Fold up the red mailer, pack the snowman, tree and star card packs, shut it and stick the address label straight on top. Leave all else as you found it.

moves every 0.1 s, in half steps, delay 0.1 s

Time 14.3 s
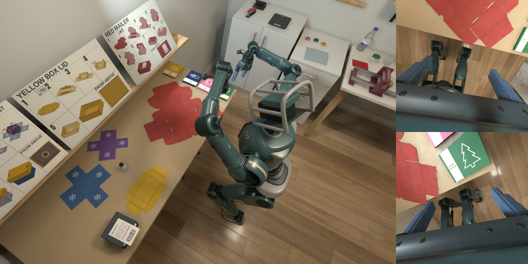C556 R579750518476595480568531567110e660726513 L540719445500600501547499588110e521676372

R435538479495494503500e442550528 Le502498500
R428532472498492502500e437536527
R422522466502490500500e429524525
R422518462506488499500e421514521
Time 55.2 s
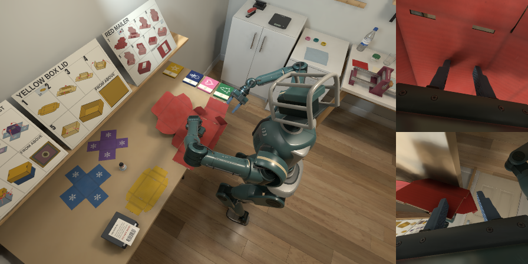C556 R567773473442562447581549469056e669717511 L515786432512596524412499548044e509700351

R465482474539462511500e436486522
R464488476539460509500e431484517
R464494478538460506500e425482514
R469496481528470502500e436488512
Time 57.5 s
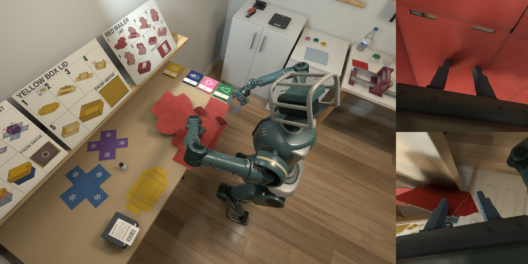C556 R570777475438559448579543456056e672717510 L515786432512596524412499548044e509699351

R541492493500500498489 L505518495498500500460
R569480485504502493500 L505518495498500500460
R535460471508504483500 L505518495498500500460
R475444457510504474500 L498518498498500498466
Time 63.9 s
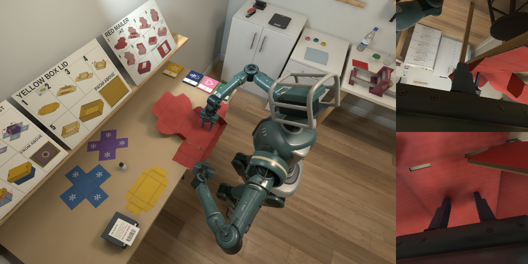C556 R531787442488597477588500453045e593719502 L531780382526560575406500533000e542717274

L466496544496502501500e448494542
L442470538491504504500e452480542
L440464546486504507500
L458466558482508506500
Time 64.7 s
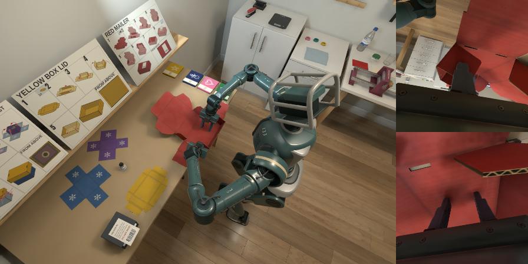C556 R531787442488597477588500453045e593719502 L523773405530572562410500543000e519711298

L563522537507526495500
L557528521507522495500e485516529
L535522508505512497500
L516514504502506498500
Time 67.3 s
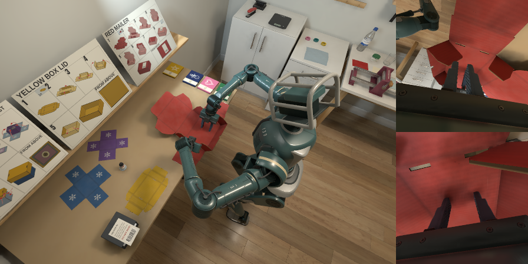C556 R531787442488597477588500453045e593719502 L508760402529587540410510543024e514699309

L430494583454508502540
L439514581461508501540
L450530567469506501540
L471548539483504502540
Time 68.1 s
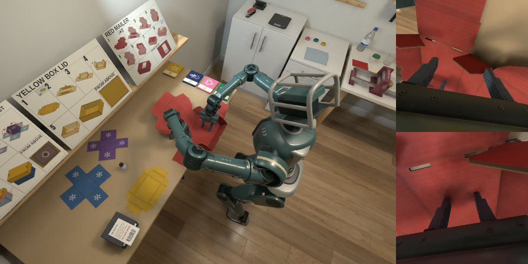C556 R531787442488597477588500453045e593719502 L495769419528595510413521544093e509699347

L535494479
L540492478
L542496479
L542500477
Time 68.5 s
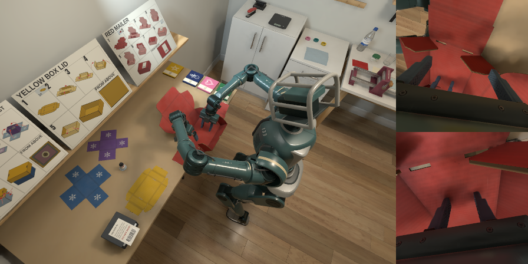C556 R531787442488597477588500453045e593719502 L503766415527596511412520544110e509696340

L541506474
L538510476
L536514477498500498500
L524516485501500504500e504490482
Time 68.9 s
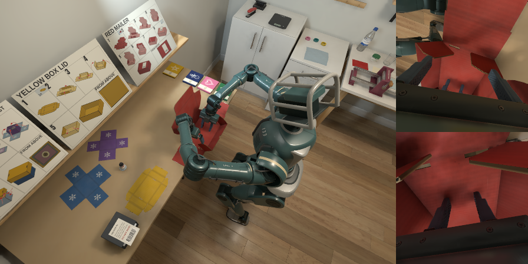C556 R531787442488596477588500453045e593719502 L511766411528595510413521544110e510695334

L510518492506500512500
L502518498507500516500
L502516498507500516500
L500516498
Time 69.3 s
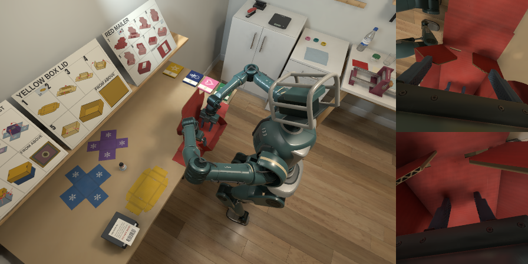C556 R531787442488597477588500453045e593719502 L513768409518597515411510545110e511692330

L500518498499500504500
hold
hold
hold
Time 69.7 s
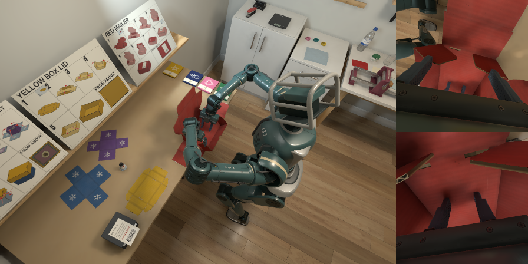C556 R531787442488596477588500453045e593719502 L513768410516597516411508545109e511691330

L489520502502500502470
L482522506501500504500
L482522508500500508500
L486520507502500509500
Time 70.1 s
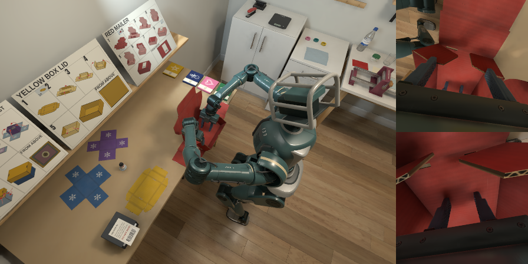C556 R531787442488596477588500453045e593719502 L511769411514598516411506545084e511692330

hold
hold
L496516499
hold
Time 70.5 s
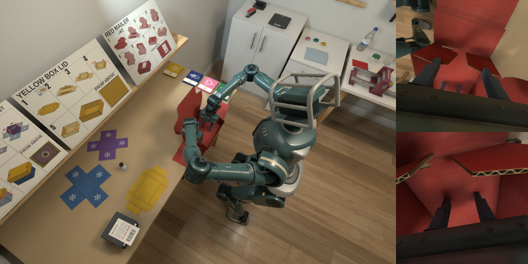C556 R531787442488596477588500453045e593719502 L510769411512598518411503545079e511692330

R502514502500500500511
R506484510
R514448520
R517414526
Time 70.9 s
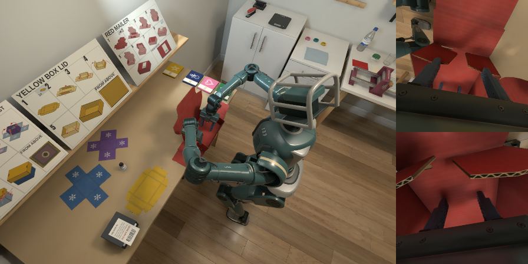C556 R532785443488597477588500453056e594719503 L510769411512598518411502545079e511692330

R522408531
R528412539500500502500
R535418547497498505500
R546438561491498514500
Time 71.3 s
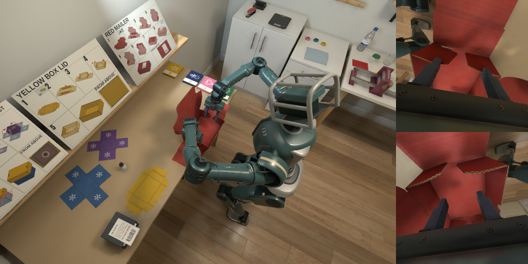C556 R538763452485596476588502453056e606709510 L510769411512598518411502545079e511692330

R554462578487500522500e630502543
R558480587483500529500e656516537
R561486585480500533500
R566494582480498533500
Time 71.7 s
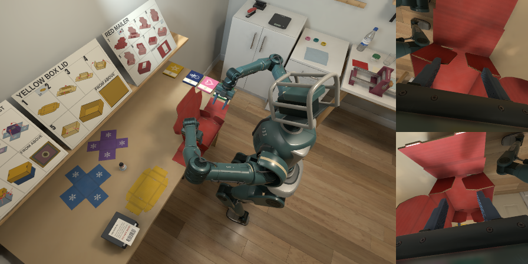C556 R549757467469589467587513453056e629710516 L510769411512598518411502545079e511692330

R573500576480498533500
R583512558480500534500
R591524541480500534500
R592536527480498533500
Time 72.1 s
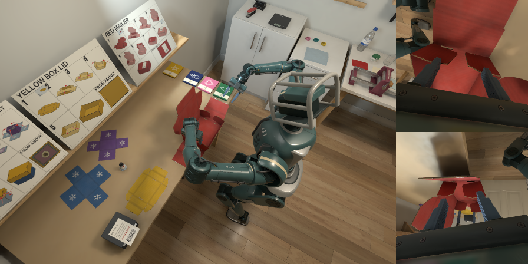C556 R566757481448573455582528450056e664715513 L510769411512598518411502545079e511692330

R582546516483498531500e601494441
R545564502489498520500e545500471
R503576486495500511500e492506506
R473578473e457508527
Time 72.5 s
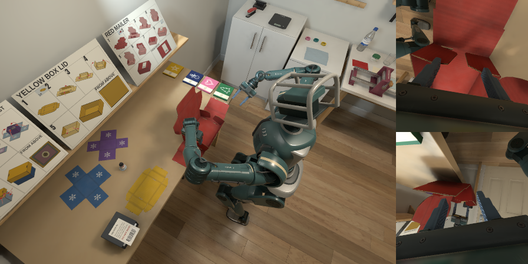C556 R579771483435557449575538446056e684714503 L510769411512598518411502545079e511692330

R462566467500498500500e445512535
R456534468506492501500
R455498471516484504500
R456468470525474508500
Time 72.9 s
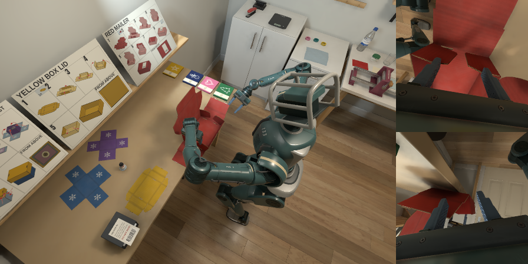C556 R572779477437557448577540450056e675716508 L510769411512598518411502545079e511692330

R456454468532464511500
R459460470536460512500
R463472475539462511500e444494522
R464482478541462509500
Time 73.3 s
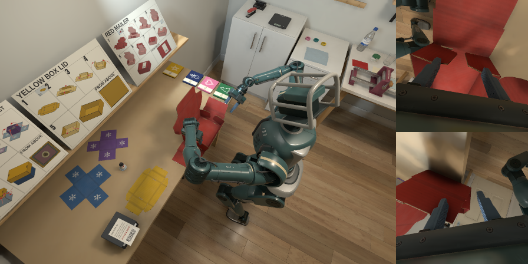C556 R563771470446565447582555483056e665717513 L510769411511598518411502545079e511692330

R464488478541460509500
R462494477538460506500
R462494477534462504500
R473496484522476501500
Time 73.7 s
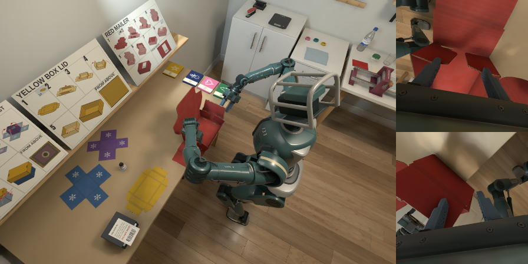C556 R555768464458578454577558528056e646715517 L510769411512598518411502545079e511692330

hold
hold
hold
R498502500500500500500
hold
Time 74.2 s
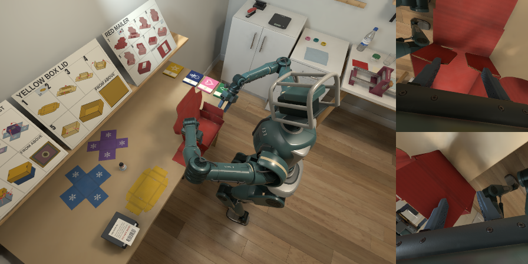C556 R553767464459580455575557533056e644715517 L510769411512598518411502545079e511692330

L498520500498500502460
L498530502501500506500
L499536504506500512500
L500536502507502516500
R491502494509492498500 L500532500505502513500
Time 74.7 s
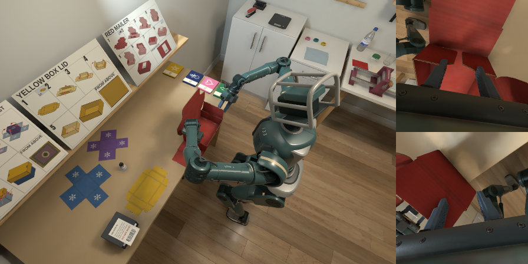C556 R553768464459580455575557533056e644715517 L510771412506598521411496545048e511691330

R479500483522476495500e440482501 L500530500502502509500
R472500479532464493500e416472498 L500528500501502504500
R475500484535460491500 L500528498
R479502491535460489500
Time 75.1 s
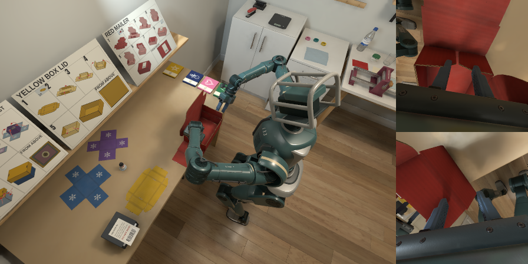C556 R550767461468586461570549551056e633712517 L510772413499597525412487545039e511690329

R481504492536460487500
R482510490534462485500
R482516490535466479500 L500528498
R483526492537476482500
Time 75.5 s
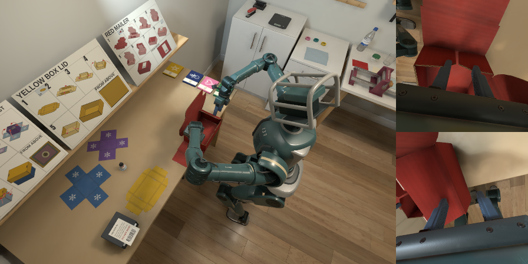C556 R546768459484596477555527579056e616707513 L510772413499597525412487546039e511691329

R482534496538488488500
R475540503534498504500
R460544512528502523500
R453550518526502539500
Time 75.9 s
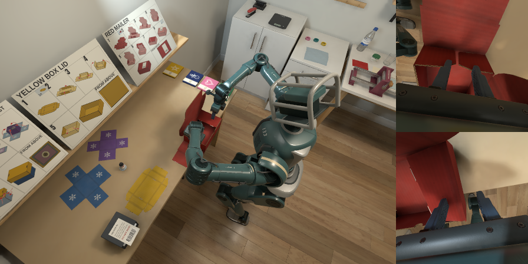C556 R543772458493600501546502589056e601703506 L510772413499597526412487546039e511691329

R454542524526502547500
R453534526527500551500
R453530526527500551500
R463522518521500542500
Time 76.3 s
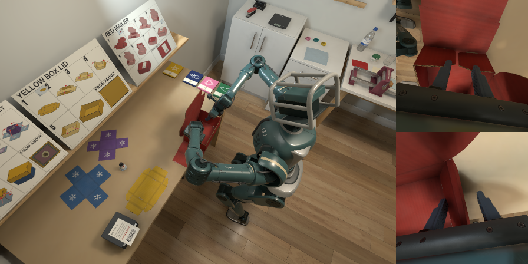C556 R533781463459588521546500589056e599708506 L510772413499597526412487546039e511691329

R480512508511500523500
hold
hold
hold
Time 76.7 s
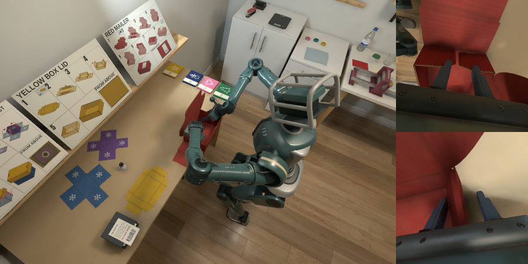C556 R530783464446580528546501589056e598711506 L510772413499597526412487546039e511691329

hold
R497502503500502498460
R497502503500502498460
R498502502500500500460
R498502502500500500460
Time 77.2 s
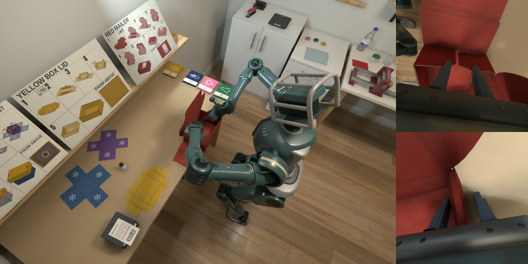C556 R529783464447580528547500589037e598711505 L510772413499597526412487546039e511691329

R500502502500500500463
hold
hold
hold
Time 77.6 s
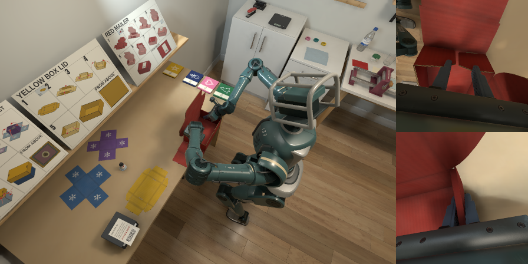C556 R530783464446580527546501589009e598711506 L510772413499597526412487546039e511691329

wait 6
R497506503
R497512503
R497520503
R497528505e488508491
R497532505e489508493
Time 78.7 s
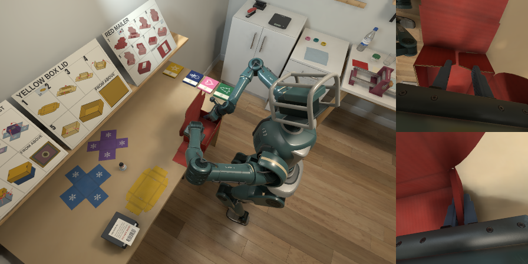C556 R530783464446580527546501589009e599711506 L510772413499597526412487545039e511691329

Re493514496
hold
hold
R497532505502502498510
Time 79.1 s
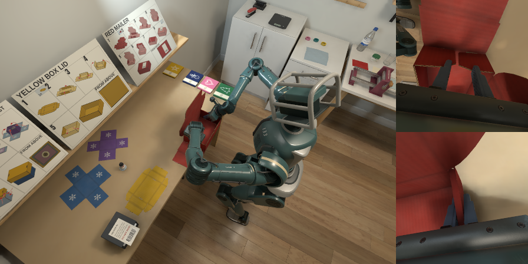C556 R530783464446580527546501589009e598710505 L510772413498597526412486545039e511691329

R497532503502502498506
hold
hold
hold
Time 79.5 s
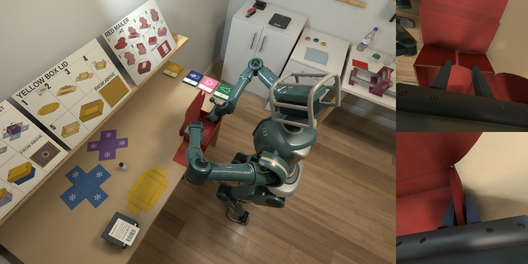C556 R530785464447581526546501589015e598711505 L510772413499597526412486545039e511691329

hold
L498510491
L495480485e507486487
L499458467504498499500e516482448
L504452444519494496500e527496397
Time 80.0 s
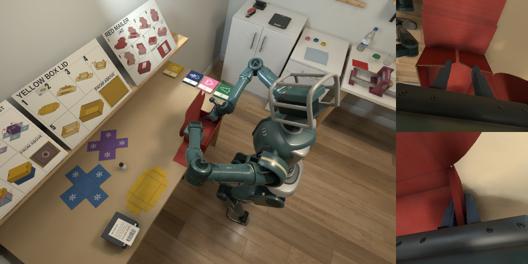C556 R530785464447581526545501589015e599711506 L509769411499597525412487545039e512690328

L508472420530490494500
L514494409537488492500
L521508408539488490500
L524520413539488490500
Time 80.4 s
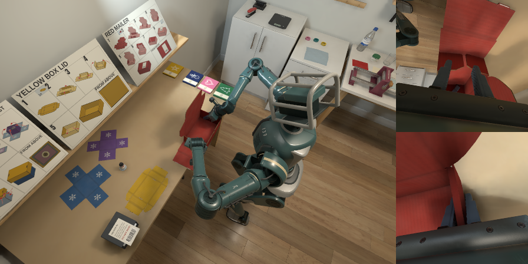C556 R530785464447581526545501589015e599711506 L513764391501587550408482533039e525700291

L526530420539488490500
L533548425541488489500
L540564431543488489500e641570421
L539572443541488489500e616536450
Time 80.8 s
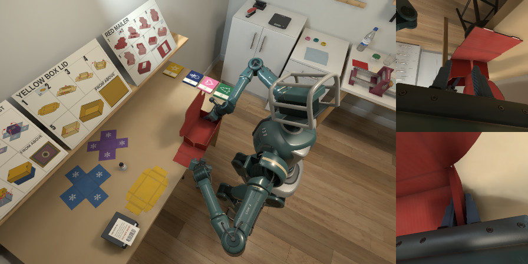C556 R530785464447581526545501589015e599711506 L519771376501570572404480521039e546717272

L533576454537488492500
L518566473526492495500
L506554491515496497500e493504503
L500546502509500498500e452482514
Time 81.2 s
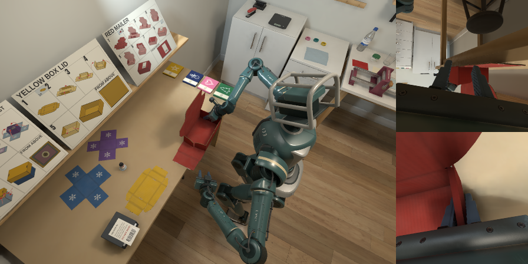C556 R530785464447581526545501589015e599711506 L525786368497552586402481508039e565724264

L494544509504500499500e427470523
L485540519e413472534
L477534530e410480543
L470522541500498500500e420488548
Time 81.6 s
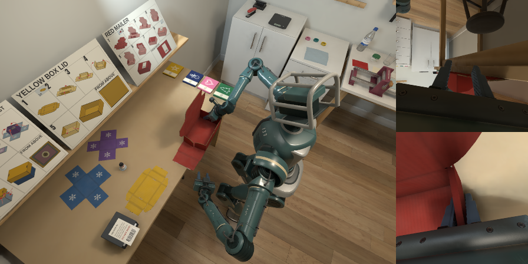C556 R530785464447581526545501589015e598711505 L523795370498550587402482508039e551720269

L468508544e440498540
L479502530e472504524
hold
hold
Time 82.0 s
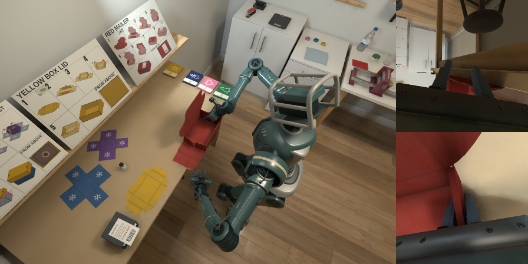C556 R530785464447581526545501589015e599711506 L519797377497550586402482507039e538719277

hold
R497522505503504503485 L497486493499506504517
L496472483496510509500
R497522505 L494466480495510511500
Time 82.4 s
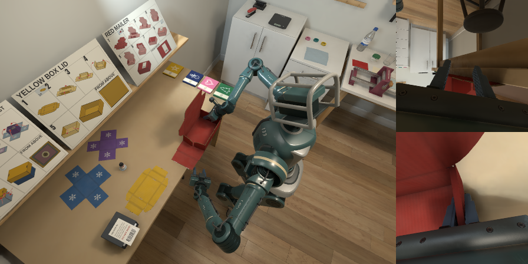C556 R530785464448581526546502589010e599711506 L518795375498550586403479510048e539718276

L493462484495514515500
L490448492491522523500
L489436502487530530500e517494489
L490434518486534534500
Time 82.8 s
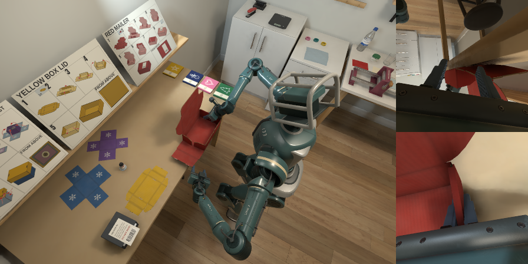C556 R530785464448581527547501588009e598711505 L517782373503555583410464527056e550719269

R497522503505498503500 L495436534488536534500
L496446546488536534500
L499456551488540536500
L499472549487540538500e443484536
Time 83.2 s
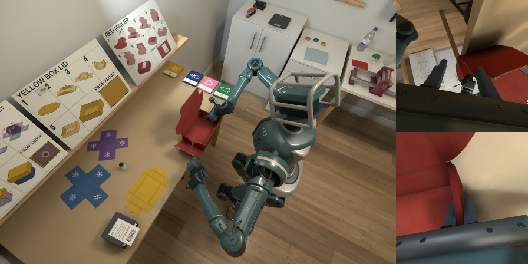C556 R530785464448581527547501588009e598711505 L516771380509563577429449549056e545716272

L498482545485540538500e444486541
L497490542483540537500e440486548
L496492546482542535500e438476558
L498498553480542533500
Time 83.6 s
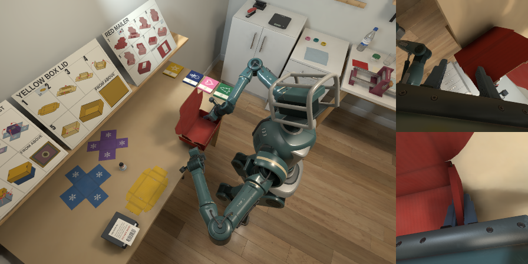C556 R530785464449581527547500588009e598711505 L516766390511574566464441572056e533713281

L498500553477542530500
L499500543473542527500
L495500530470542526500
L495502523470542524500
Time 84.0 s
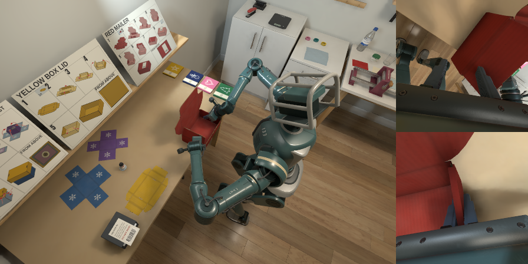C556 R530785464449581527547500588009e598711505 L517766399512587548502452587056e520706297

L493504521469542522500
L496510520465540519500e471464592
L496518520463536518500e477462601
L495530515459522519500
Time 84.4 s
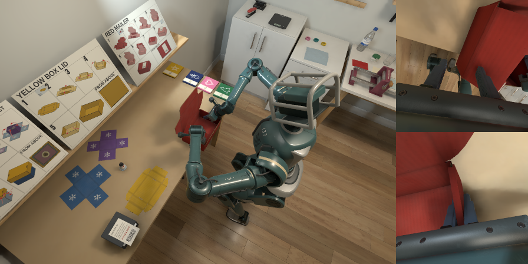C556 R530785464448581527547500588009e598711505 L516766404508597522535476590056e512699315

L491540514464508525500
L477546521486500534500
L461546526509498541500
L451548526522498550500
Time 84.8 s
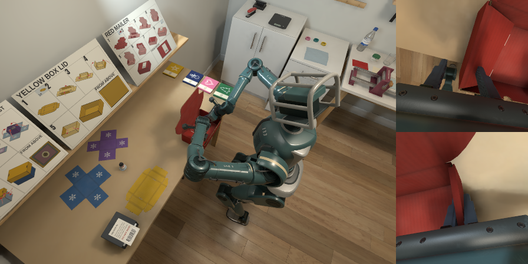C556 R530785464449581528548500588009e598711505 L513774408485599507544500590056e510694334

L447542525527498555500
L448536523529498556500
L455530519525498551500
L473520510516498530500
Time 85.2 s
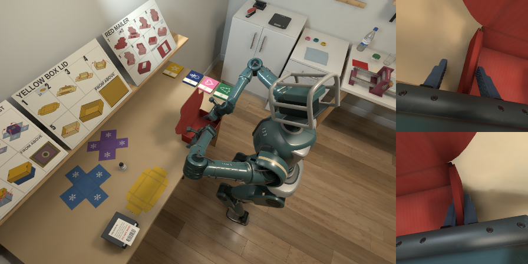C556 R530785464449581528548500588009e598711505 L504780413453585523544500590056e509697337

R498522502
hold
L493508496
L493508496500498500460
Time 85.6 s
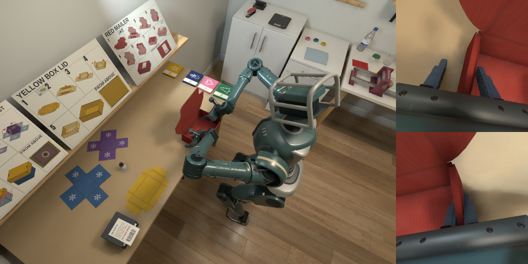C556 R530785464449581528548500588009e598711505 L502781414446580527545500590056e508700338

L493506496500498500460
L492506492498496500460
L490506490496496501460
L487506487496494501466
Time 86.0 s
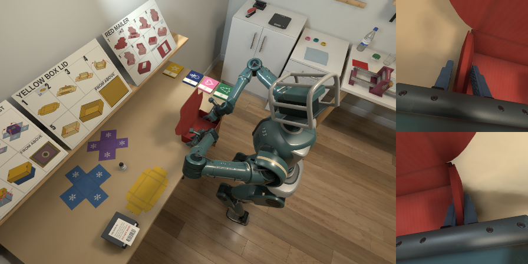C556 R529785463448581527547501588009e597711505 L503781415447580529546498589030e508700338

hold
hold
hold
L492510490
